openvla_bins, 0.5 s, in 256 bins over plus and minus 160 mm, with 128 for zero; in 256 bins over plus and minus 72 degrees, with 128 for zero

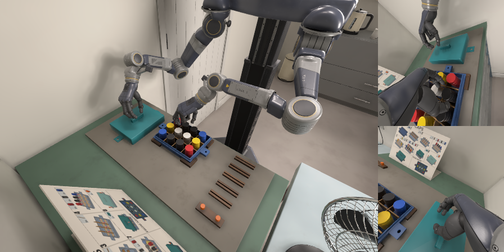R -236 -59 826, 25 80 54, -48 59 -65, 29, tips 16 26 124, 23 71 125, 6 70 125, -10 41 65, -21 40 59. L -15 -22 827, -5 73 69, 99 -4 12, 45, tips 15 -17 124, 24 -77 126, 6 -77 126, -10 -41 58, -22 -41 52. Base. Camera 656, 2 -72 -70

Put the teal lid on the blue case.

119 139 135 124 144 131 99 127 119 130 128 133 129 129 133 129 128 128 130 128 127 129 174 139 45 129 120 119 139 128 128 128 128 128 128 128 128 127 128 128 132 128 130 132 128 128 128
